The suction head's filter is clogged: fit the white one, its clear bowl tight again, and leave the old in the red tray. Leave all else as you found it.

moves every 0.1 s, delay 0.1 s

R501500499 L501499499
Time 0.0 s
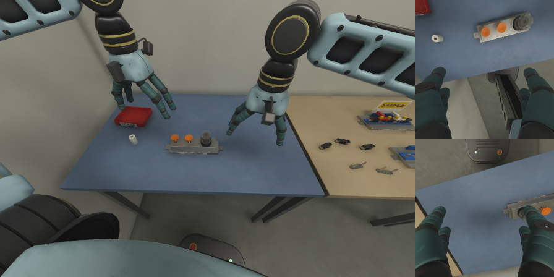C550 R530569314500600500404500527112t519434631i519566631m481566631r481434631e592526271 L457557326500600500596500473112t519566631i519434631m481434631r481566631e394518285

B504502500
B515507500
R500500500 L500500500 B528513500
B535517500
B533516501
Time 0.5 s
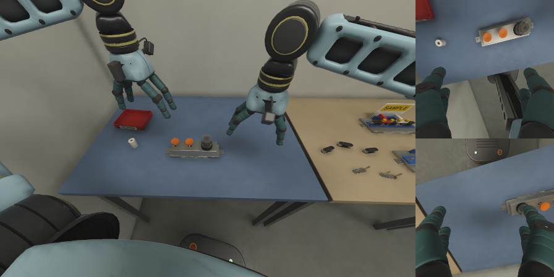C550 R530569315500600500404500527112t519434631i519566631m481566631r481434631e592526271 L457556327500600500596500473112t519566631i519434631m481434631r481566631e394518286

B523511501
hold
hold
hold
hold
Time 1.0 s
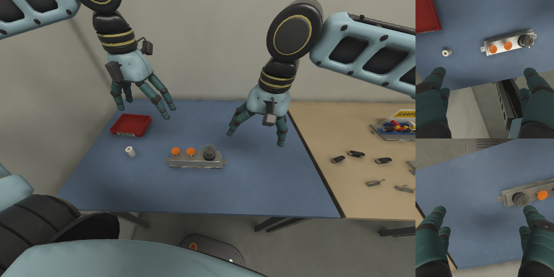C550 R530568313500600500404500527112t519434631i519566631m481566631r481434631e593525271 L457556325500600500596500473112t519566631i519434631m481434631r481566631e394518285

hold
hold
hold
hold
hold
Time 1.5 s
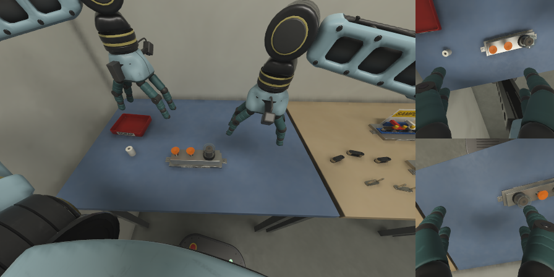C550 R530569314500600500404500527112t519434631i519566631m481566631r481434631e592526271 L457557326500600500596500473112t519566631i519434631m481434631r481566631e394518285

hold
hold
R499502501500510500500t500503500i500497500m500497500r500503500 L497507503500503500500t500497500i500504500m500504500r500496500
R496503501500522500500t500512500i500488500m500488500r500512500 L493515507500507500500t500488500i500512500m500512500r500488500e495515506
R492507502500539500500t500512500 L485530514500513500500t500488500i500512500m500512500r500488500
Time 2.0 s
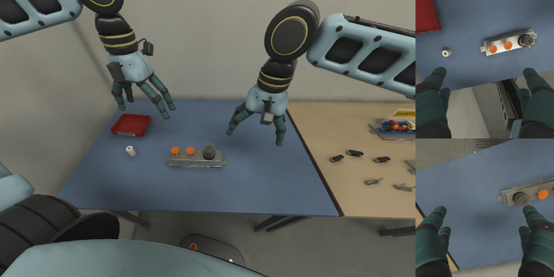C550 R530569314500600500405500531111t519436631i519564631m481564631r481436631e592526271 L456558327500600500596500472111t519564631i519436631m481436631r481564631e394518285

R487511504500551500500t500511500i500489500m500489500r500511500 L479543521500517500500t500489500i500511500m500511500r500489500
R482516507500560500500t500511499i500490499m500490499r500510499e484494507 L473554527500520500500t500489500i500511500m500511500r500489500
R477520510500563500500t500511500i500489500m500489500r500511500e479494509 L471559530501521500500t500489500i500511500m500511500r500489500e488534504
R474524511501565500500t500511500i500489500m500489500r500511500e475495511 L470560530501521500500t500489500i500511500m500511500r500489500e489533503
R473526512501565500500t500505500i500489500m500489500r500511500e473498512 L472557528501521500500t500496500i500510500m500510500r500490500e492532503
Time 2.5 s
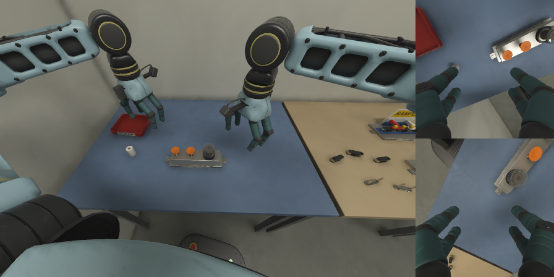C550 R523575317500600499452501588074t519456631i519546631m481546631r481454631e587524274 L447577337501600499586499449074t519544631i519454631m481454631r481546631e390530288

R472527512501565500500t500505500i500496500m500496500r500504500e471500512 L477546522501518500500t500490499i500516499m500516499r500484499
R472526512501565500500i500496500m500496500r500504500e470501512 L484533516501515500500t500496500i500503500m500503500r500497500
R472526512501565500500t500505500i500494500m500494500r500506500e468503512 L491518509t500486498i500518497m500518497r500481497
R472526512501565500500t500513498i500480497m500480497r500520497e467504511 Lt500501500i500497500m500497500r500503500
R472526512501565501500t500504499i500494499m500494499r500506499e467505510 L499502500
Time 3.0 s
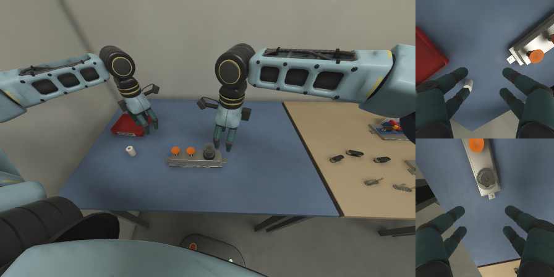C550 R511586323501600499541501591056t519464631i519536631m481536631r481464631e575523278 L439593345501600499573499432044t519531630i519471631m481471631r481529631e388539288

R473525511501565501500t500496500i500504500m500504500r500496500e467505508
R476522509501565500500t500493501
R480518508501563500500
R486513505501554500500
R491508503501543500500
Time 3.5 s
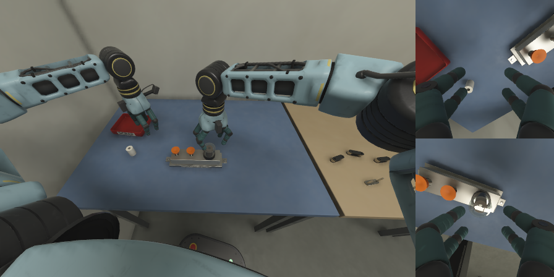C550 R501596328500600499599500517057t519463631i519536631m481536631r481464631e560525282 L439593345501600500573499432057t519537631i519463631m481463631r481537631e388539288

R496504501501527500500
hold
hold
hold
hold
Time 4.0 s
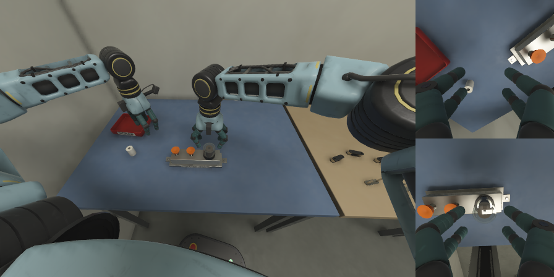C550 R499597328500600500600500493057t519463631i519536631m481536631r481463631e559526282 L439593345501600500573499432058t519537631i519463631m481463631r481537631e387539288

hold
hold
R501499497 L501499498
L501498497
hold
R501499498
L501499499
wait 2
R501506499500501500500t500505500i500495500m500495500r500505500
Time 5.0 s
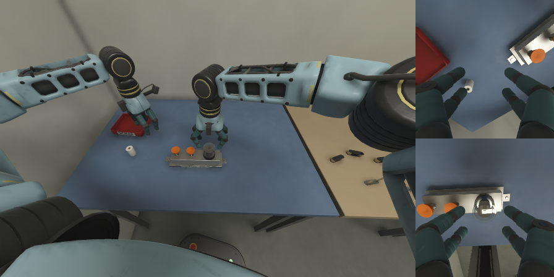C550 R500597328500600500600500493057t519463631i519536631m481536631r481464631e559525282 L439592345501600500573499432058t519537631i519463631m481463631r481537631e387539288

R501514499500502500500e497504502
R501525499500504500500t500505500i500495500m500495500r500505500e496508503
R501531499501506500500t500505500i500495500m500495500r500505500
R501531498501506500500t500505500i500495500m500495500r500505500
R500525498501505500500t500505500i500495500m500495500r500505500
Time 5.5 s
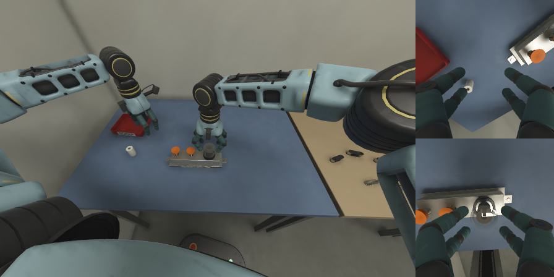C550 R500605328500600500599500489044t519470631i519530631m481530631r481469631e558528283 L439593345501600500573499432058t519537631i519463631m481463631r481537631e387539288

R500516498t500505500i500495500m500495500r500505500
Rt500505500i500495500m500495500r500505500
Rt500505500i500495500m500495500r500505500
Rt500501500i500495500m500495500r500505500
Rt500499500i500498500m500499500r500501500
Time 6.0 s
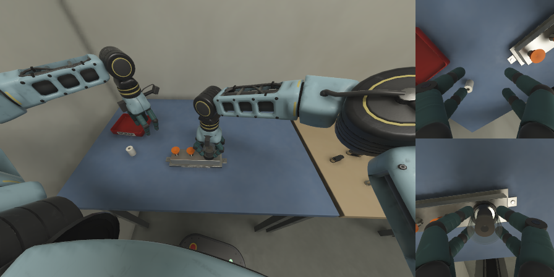C550 R499610328500600500599500485032t519476631i519524631m481525631r481476631e557530284 L439593345501600500573499432058t519537631i519463631m481463631r481537631e387539288

R502500499t500510496i500485495m500485495r500515495
Rt500520492i500472488m500472488r500528488
R501500499t500520493i500473488m500472488r500529488
R501499499500496500500
R501499499500488500500t499520492i500471486m500470486r500530485
R501499499500474501500t499518493i500472487m500472487r500528487
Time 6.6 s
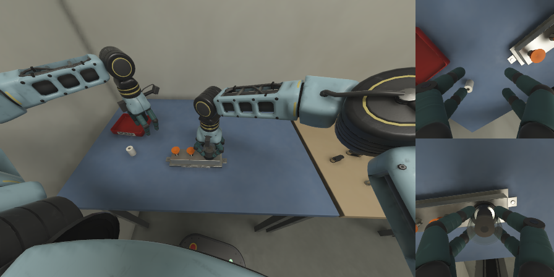C550 R500611328501600500599499487025t519479630i519521630m481521630r481479631e558531284 L440593345501600500573499432058t519537631i519463631m481463631r481537631e388539288

R501499499500459501500t499520492i500469485m500469485r500532484e504507502
R501499499500444501500t499523491i500466482m500465482r500535482
R501499499500433500500t499524490i500464481m500464481r500537480
R501499499500427500500e504511503
R501499499500424500500t499521491i500468483m500468483r500533482
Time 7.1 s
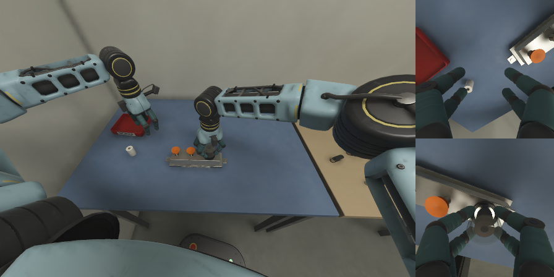C550 R500610328500600500591500542025t520480630i519520630m481521630r481479631e559533285 L440593345501600500573499432058t519537631i519463631m481463631r481537631e387539288

R501499499500423500500t499524490i500465481m500464481r500536480
R501499499500423500500e503510502
R501499499500423500500
R501499499500422500500
R501499499500422500500e501509502
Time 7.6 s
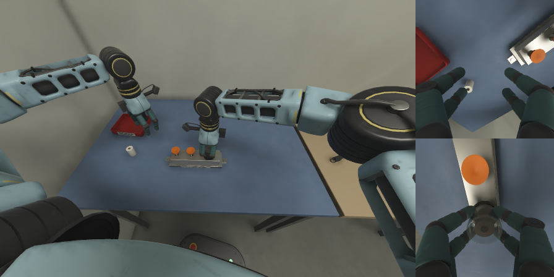C550 R500611328500600500495500600024t520480630i519520630m481521630r481479630e562538286 L440593345501600500573499432058t519537631i519463631m481463631r481537631e388539288

R501499499499422500500
R502499499499423500500
R502499499499423500500e501507501
R502499499500423500500
R502499499500423500500
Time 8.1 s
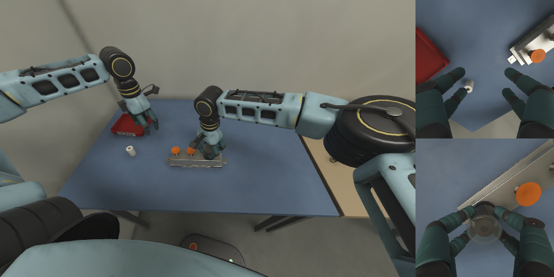C550 R500610328500600500409500541024t520480630i519521630m481521630r481479630e563541286 L440593345501600500573499432058t519537631i519463631m481463631r481537631e388539288

R502499499500423500500t499523490i501464480m501464480r501536480e500507501
R502499499500422500500
R501499499500422500500e499503500
R501499499500422500500
R501499499500423500500
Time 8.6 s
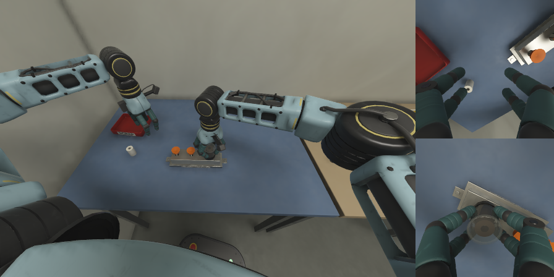C550 R500610328500600500421500438024t520480630i519521630m481521630r481479630e563544287 L440593345501600500573499432058t519537631i519463631m481463631r481537631e388539288

R502499499500423500500
R502499499501423500500e501503500
R502499499501423500500
R501499499501428500500t499512496i501480492m501480492r501520492
R501499499500438500500t500501500i500501500m500501500r500501500
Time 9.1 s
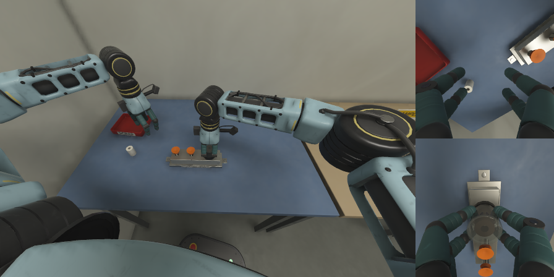C550 R500610328500600500518500402024t520480630i519520630m481521630r481479630e564546287 L440593345501600500573499432058t519537631i519463631m481463631r481537631e388539288

R501499499500457500500t500498500i500502500m500502500r500498500
R501499499500480500500t500496500i500503500m500503500r500496500
R501499499500505500500t500491500i500508500m500508500r500491500e498498500
R501500499501526500500t499489501i500510500m500509500r500490500e498495500
R501500498501544500500t499493501i500507500r500493500
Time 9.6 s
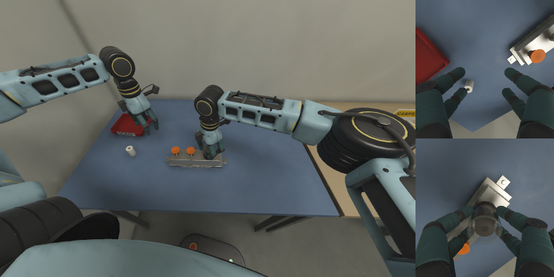C550 R500610328500600500558500418035t520474630i519525631m481526631r481474631e564547287 L439592345501600500573499432058t519537631i519463631m481463631r481537631e387539288

R500500498500557500500m500503500r500497500
R501499498500566500500e498497500
R501499499500571500500
R501499499500573500500e497495500
R500499499500573500500
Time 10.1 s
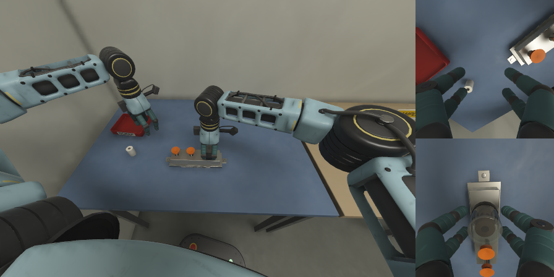C550 R500610328500600500485500401048t519467631i519532631m481532631r481468631e564545287 L439593345501600500573499432058t519537631i519463631m481463631r481537631e387539288

R500499498500573500500e498494499
R500499498500573500500
R501500499500573500500
R501499499500573500500e497493499
R501499499500573500500
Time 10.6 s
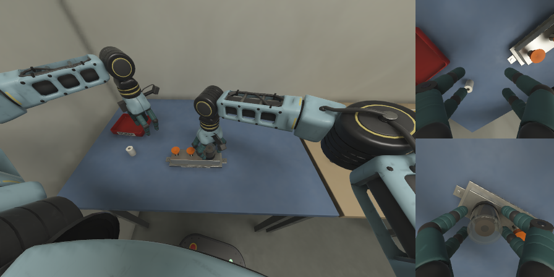C550 R499610328500600500407500462049t519467631i519532631m481532631r481468631e563543286 L439593345501600500573499432058t519537631i519463631m481463631r481537631e387539288

R501499499500573500500
R501500498500573500500e497493499
R501499499501573500500
R501499499501573500500
R501499499500573500500
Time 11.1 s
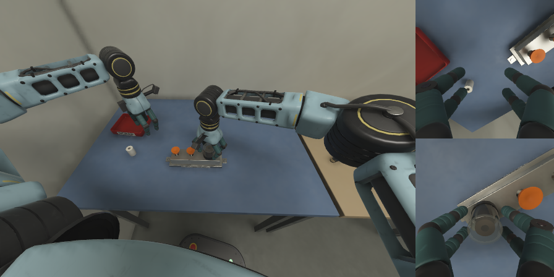C550 R500610328500600500427500568049t519467631i519532631m481532631r481468631e562540286 L439593345501600500573499432058t519537631i519463631m481463631r481537631e387539288

R501499498500573500500e496493499
R501500498500573500500
R501500499501573500500
R500499499501573500500e495491498
R501499499500573500500
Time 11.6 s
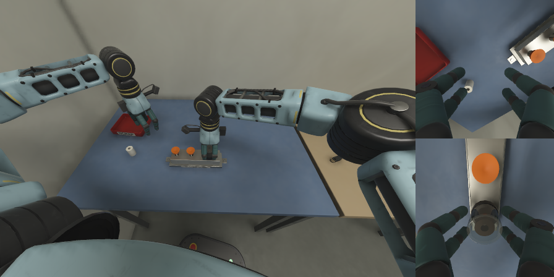C550 R500610328500600500511500599049t519467631i519532631m481532631r481468631e561537286 L439593345501600500573499432058t519537631i519463631m481463631r481537631e387539288

R501499498500573500500e495489497
R501499499500573500500t500505500i500495500m500495500r500505500
R501499498501573500500e492489498
R500499499501568500500t500505500
R500499498500559500500t500505500i500496500m500495500r500505500
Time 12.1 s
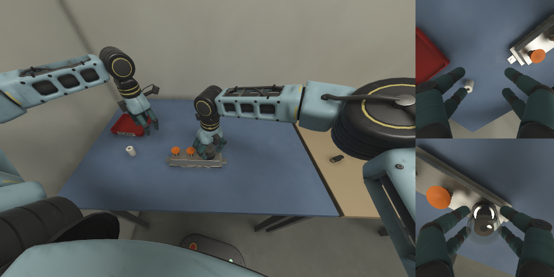C550 R500610328500600500591500542042t519471631i519529631m481529631r481470631e559533285 L439593345501600500573499432058t519537631i519463631m481463631r481537631e387539288

R501499499500543500500t500505500i500496500m500495500r500505500
R501500499500525500500t500505500i500496500r500505500
Rt500505500i500496500m500496500r500505500
Rt499500500i500496500m500496500r500499500
Rt500499500i500499500m500501500r500499500
